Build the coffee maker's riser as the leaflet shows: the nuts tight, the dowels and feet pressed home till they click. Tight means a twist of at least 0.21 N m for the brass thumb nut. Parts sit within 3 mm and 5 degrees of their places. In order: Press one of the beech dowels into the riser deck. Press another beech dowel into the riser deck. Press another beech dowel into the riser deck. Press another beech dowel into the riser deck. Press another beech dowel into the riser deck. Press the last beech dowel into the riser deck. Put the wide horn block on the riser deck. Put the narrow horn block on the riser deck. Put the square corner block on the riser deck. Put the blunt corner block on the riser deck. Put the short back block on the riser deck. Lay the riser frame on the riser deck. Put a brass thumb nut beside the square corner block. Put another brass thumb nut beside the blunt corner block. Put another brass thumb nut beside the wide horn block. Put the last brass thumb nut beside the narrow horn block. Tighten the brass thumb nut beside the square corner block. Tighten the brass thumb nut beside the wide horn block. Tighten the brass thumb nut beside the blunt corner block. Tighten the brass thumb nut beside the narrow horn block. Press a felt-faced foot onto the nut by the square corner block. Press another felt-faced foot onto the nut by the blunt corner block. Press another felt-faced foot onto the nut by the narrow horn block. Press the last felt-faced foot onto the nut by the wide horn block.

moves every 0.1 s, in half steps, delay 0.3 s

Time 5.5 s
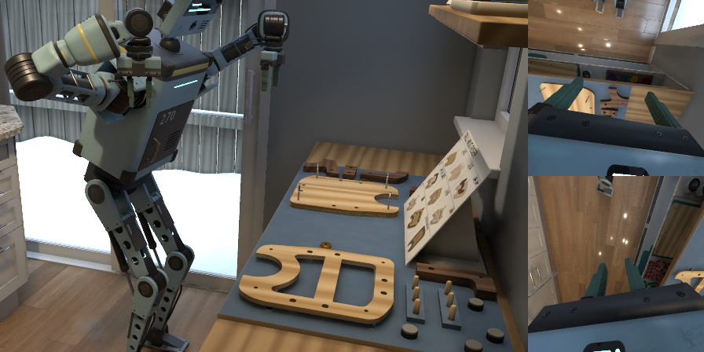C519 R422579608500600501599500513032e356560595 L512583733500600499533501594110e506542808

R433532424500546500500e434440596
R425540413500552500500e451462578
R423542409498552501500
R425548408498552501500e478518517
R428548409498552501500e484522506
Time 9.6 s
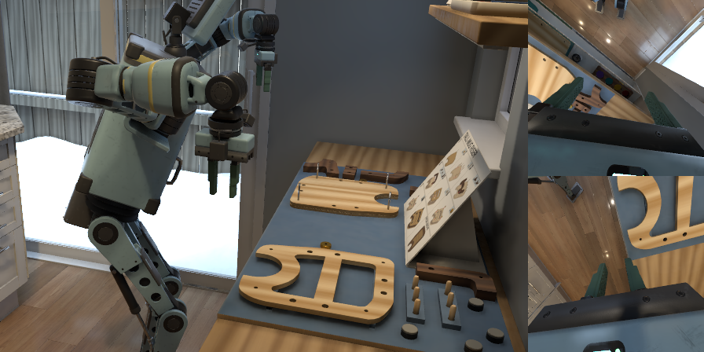C519 R486601513499600500596501471032e413552538 L505583730500600499477501597110e460542791

B497491512
B495485520
B494480526
B493476532
B491473537
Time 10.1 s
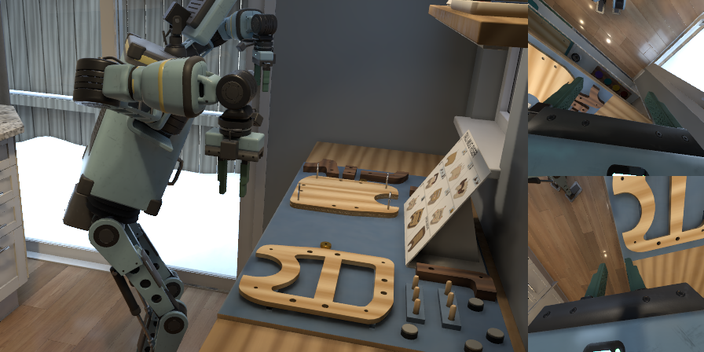C519 R491601513499600500597501474032e417552535 L503583731500600499474501596110e456542789

B490470542
B490467545
B490465548
B490463550
B489462551
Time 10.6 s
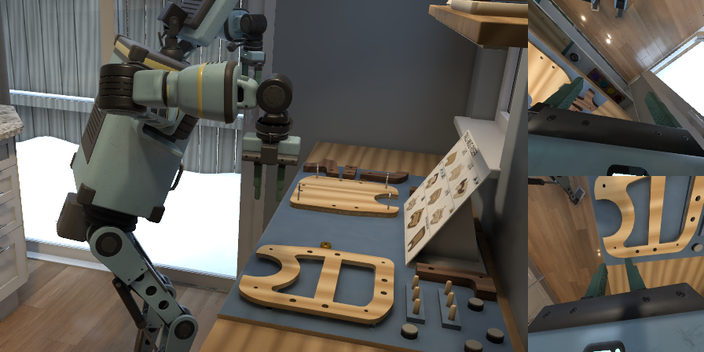C519 R511601509499600500599501487032e434552523 L493583727500600499461501592110e440542779

B489463551
B489464550
B489464549
B490466547
B491469543
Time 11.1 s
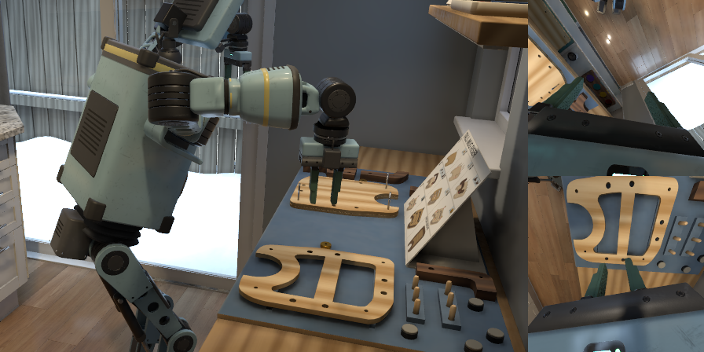C519 R540601509499600500600501507032e461552508 L481583719501600500444501583110e419542761

B492472538
B492475534
B493479528
B495484522
B497489516
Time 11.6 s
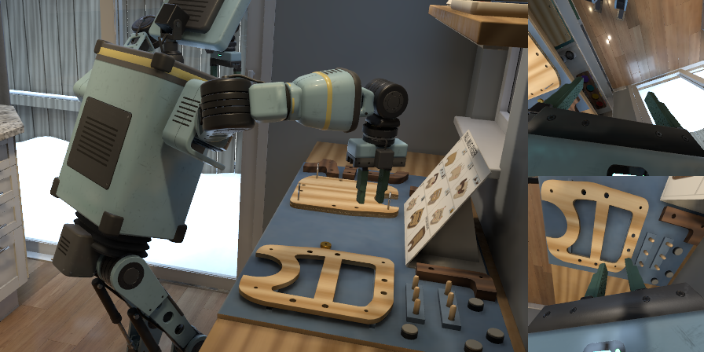C519 R565601513499600500597501523032e487552499 L472583711501600500431501573110e403542742

B498494509
hold
hold
hold
hold
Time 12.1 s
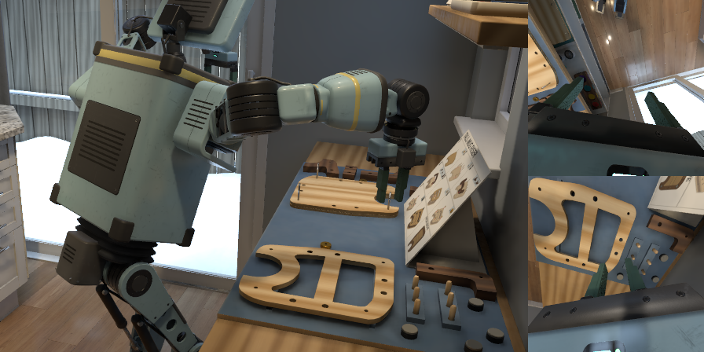C519 R574601516499600500596501529032e500552497 L469583708500600500427501568110e397542732

hold
R509512499500510500500
R519528497500522500500
R537554495500540500500
R555576492500558500500
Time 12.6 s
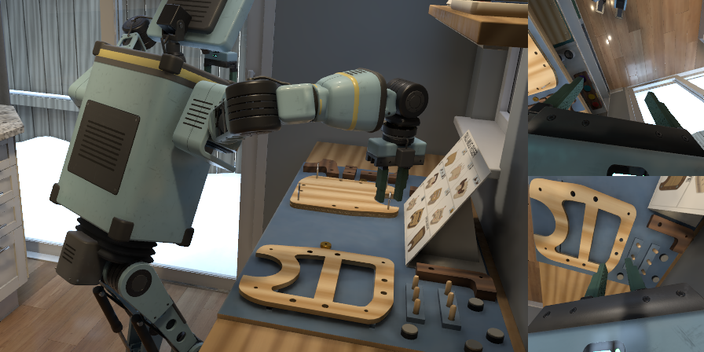C519 R574601516499600500596501528032e499552497 L469583708501600500427501568110e397542732

R565594490500570500500
R569602488498574501500
R561602491497564499500e563536516
R544592495499548498500e548538511
R524568496499528498500
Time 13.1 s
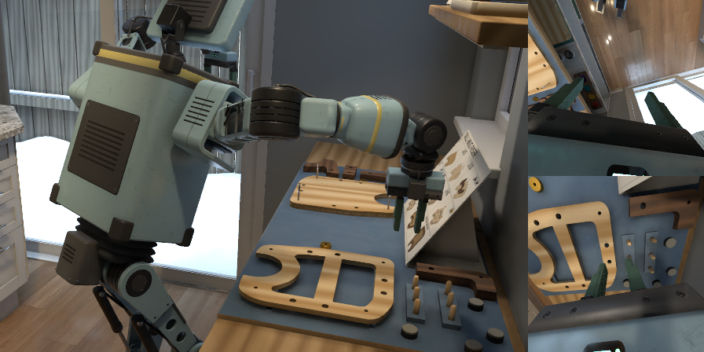C519 R587620514499600500598501480032e510554499 L469583708501600500427501568110e397542732

R508544497
R500520500
hold
R500500500
hold
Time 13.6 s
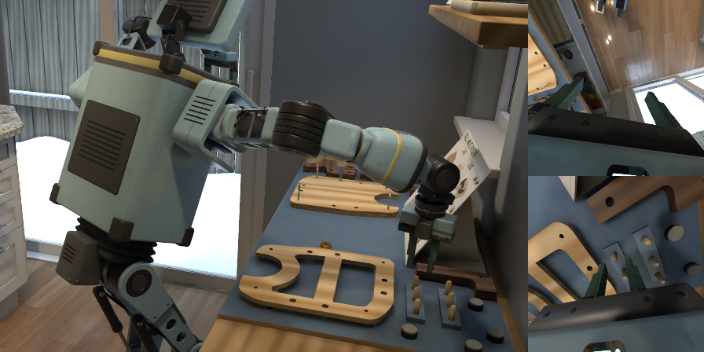C519 R595639513500600499587500451032e522562502 L469583708501600500427501568110e397542732

R500504500
R497518502
R494534502
R496544501
R498542501
R500524500
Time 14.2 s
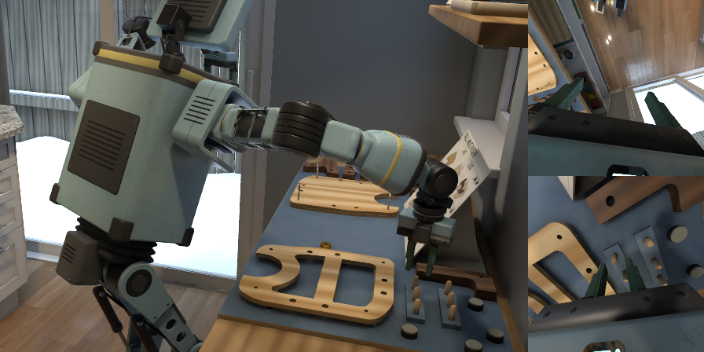C519 R594642513500600499587500452032e522562502 L468583708501600500427501568110e397542732

R500508500
hold
R500500500500500500468
hold
hold
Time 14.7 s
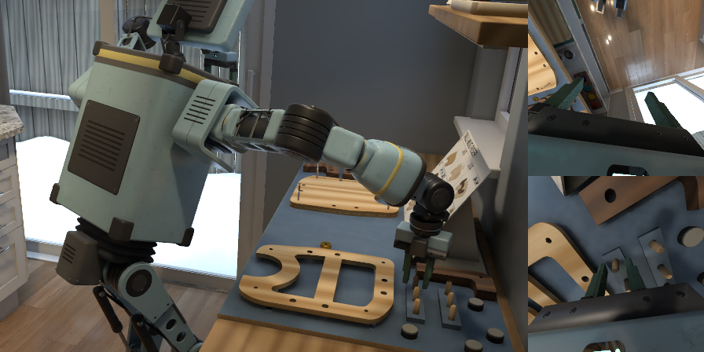C519 R594649513500600499588500452032e524564503 L469583708501600500427501568110e397542732

hold
hold
hold
R500486500
R500466500
R500434500
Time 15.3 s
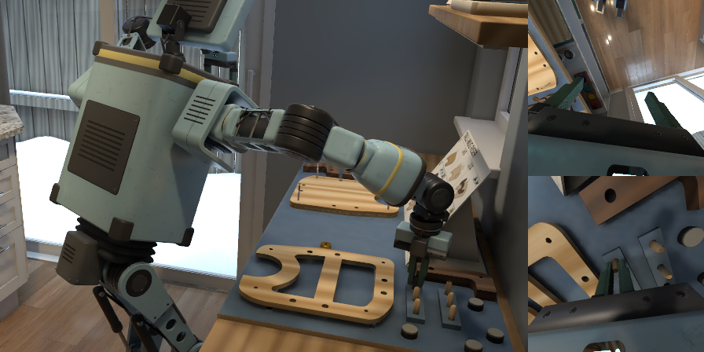C519 R594649513500600499588500452010e524564503 L468583708501600500427501568110e397542732

R492410503e473478492
R464408519e455468487
R437424539e440460485
R418456564e439462488
R414486584e451470492
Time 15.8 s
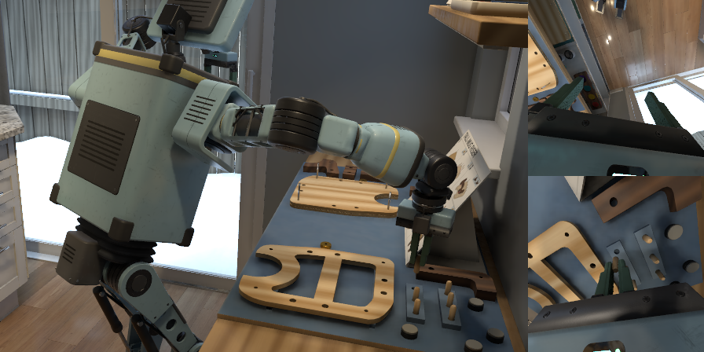C519 R593633514500600499587499451010e520560502 L469583708500600500427501568110e397542732

R429500602e480482499
R449502615e510492508
R460502625e533500514
R464500627e550508517
R466500626e562518521
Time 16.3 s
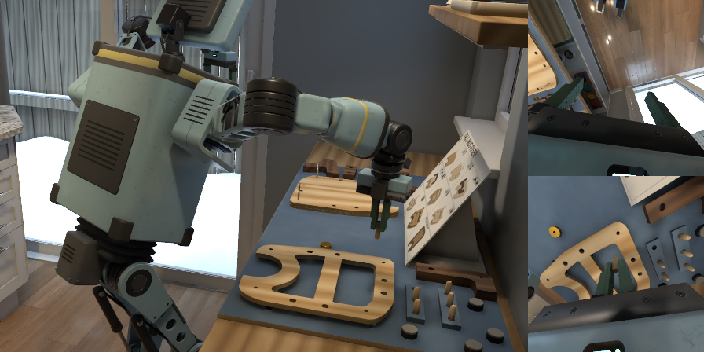C519 R573625535501600499588499452010e507551499 L468583708501600500427501568110e397542732

R466502623e574528528
R466502623e585544535
R468500622e594566541
R472500610e594580551
R476498598e589592561
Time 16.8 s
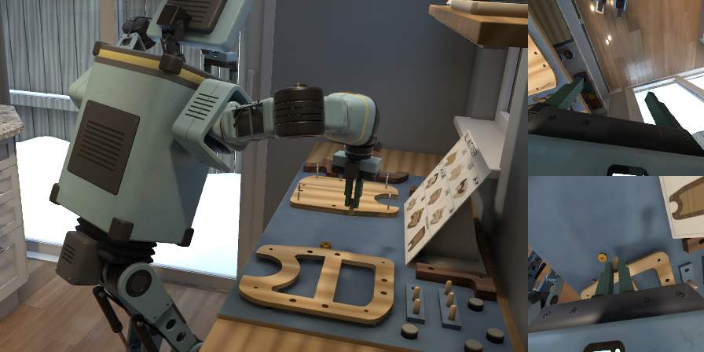C519 R564625569501600499588499452010e521555505 L468583708500600500427501568110e397542732

R476500590500500500500
R478500586
R478500586e566608603
R476500595e556570614
R472498610e552538626
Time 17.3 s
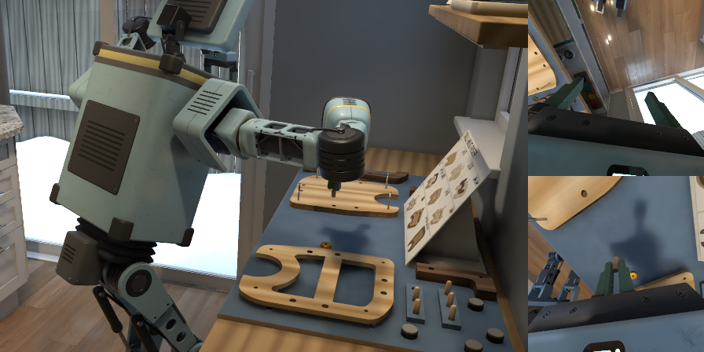C519 R557625598501600500587500451010e546578519 L468583708501600500427501568110e397542732

R469500619e545510629
R466500626e537486632
R466500626e526468627
R468500622e515460620
R470514611e504464603
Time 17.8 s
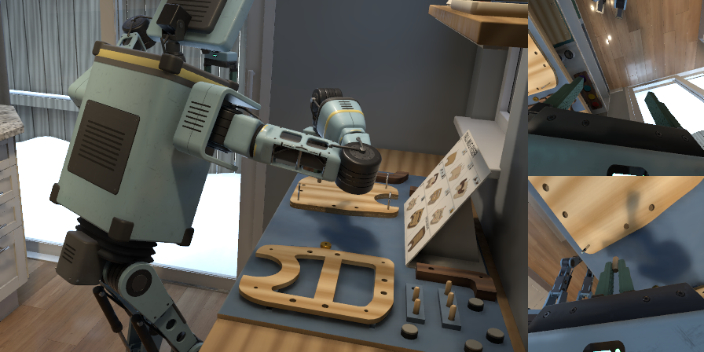C519 R549626627500600500587500451010e561595551 L469583708500600500427501568110e397542732

R477546585e496492574
R486560555e494516545
R495556525
R499532506
R499516498
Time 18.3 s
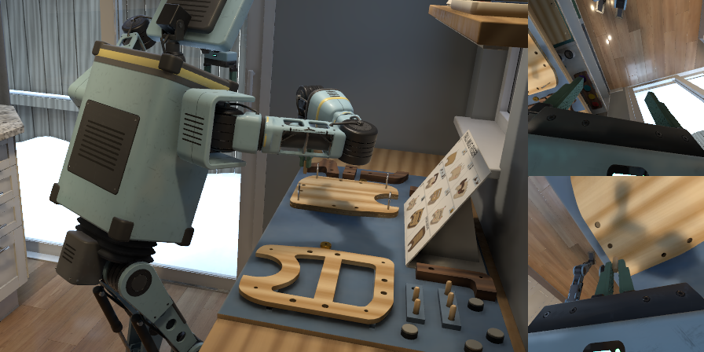C519 R542632655501600499587499451010e565588582 L468583708501600500427501568110e397541732

hold
hold
hold
R500512500
R498524501
R498532504
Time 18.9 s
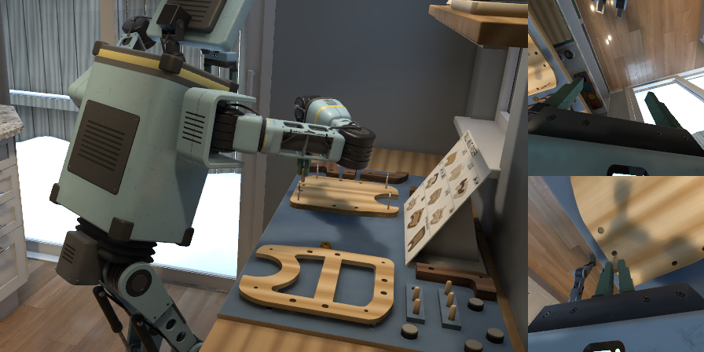C519 R542638657500600500587500451010e564592584 L468583708501600500427501568110e397542732

R498534504
R498534504
R498530501
R500526500
R502532499498500501500
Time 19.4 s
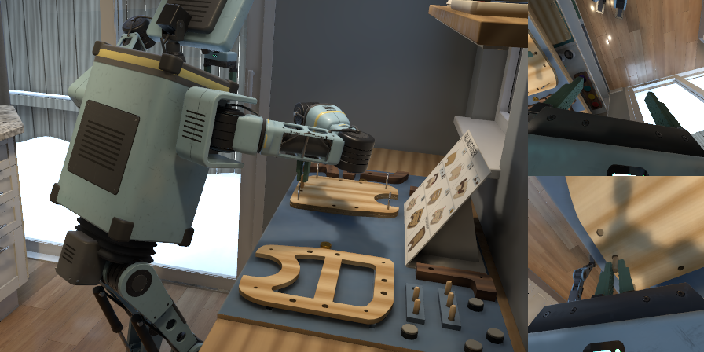C519 R541644657500600500587500451010e564595584 L468583708501600500427501568110e397542732

R503524501
hold
hold
R503510501500500500520
R503502501
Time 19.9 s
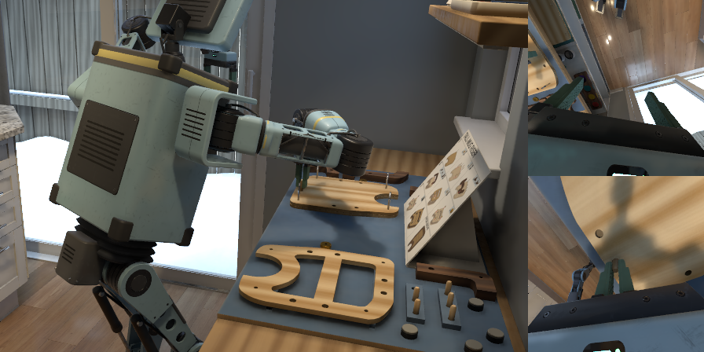C519 R541648657500600500587500451010e563597584 L468583707501600500427501568110e397542732

R501500502
R500492500
R499482498
R499464498
R501436497
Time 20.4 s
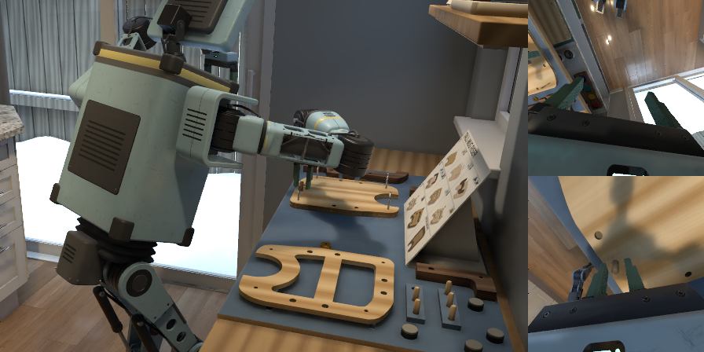C519 R541648658500600500587500451030e563597584 L469583708500600500427501568110e397542732

R506414487499500498500
R518430447
R531464405e508474404
R539488381
R540498375
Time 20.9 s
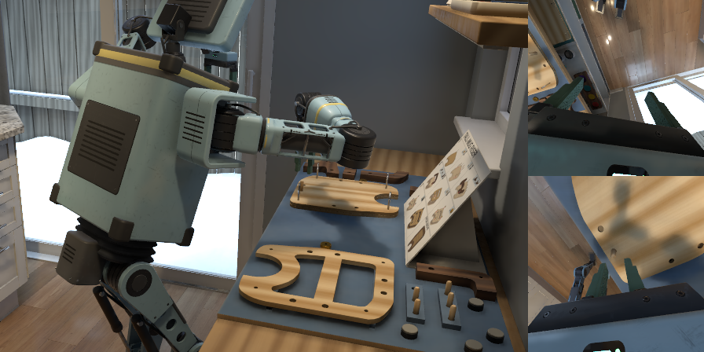C519 R542633655501600500587500451030e564591584 L468583708501600500427501568110e397542732

R538502376
R537502379498500501500
R539502378
R539504378
R539502378
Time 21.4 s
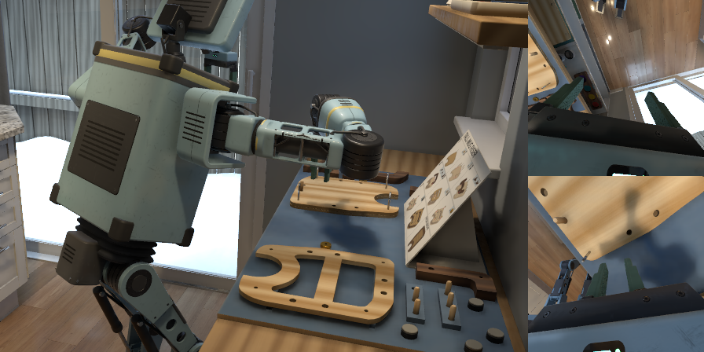C519 R552630623501600500587499451030e562587551 L469583708501600500427501568110e397542732

R539502378
R539502378
R540502380e415478419
R542502379501502502500e417484433
R540502380e423488445
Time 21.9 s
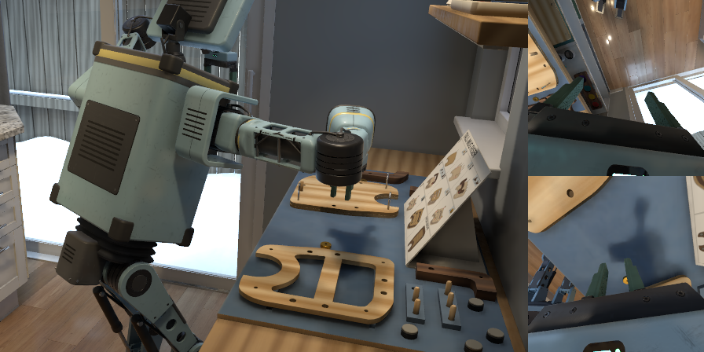C519 R563631589501600499587499451030e545580518 L469583708501600500427501568110e397542732

R541502377
R542504379
R542502379
R541500377499498498500e456496481
R541502377e467502486
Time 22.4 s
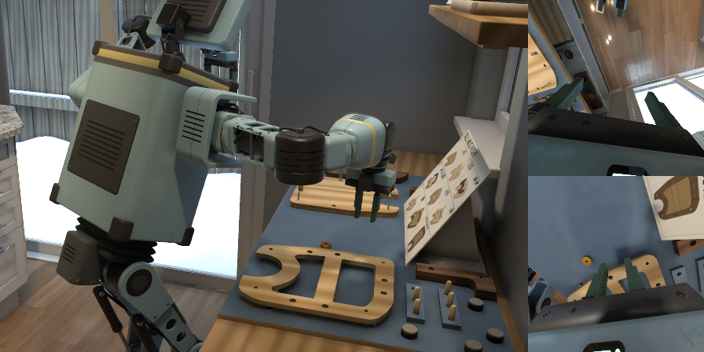C519 R574631555499600500587500450030e523575500 L468583708501600500427501568110e397541732

R542502379499500498500e480500492
R544500378e491498497
R542506379e503502501
R536518395e509508503
R531528417e513508506
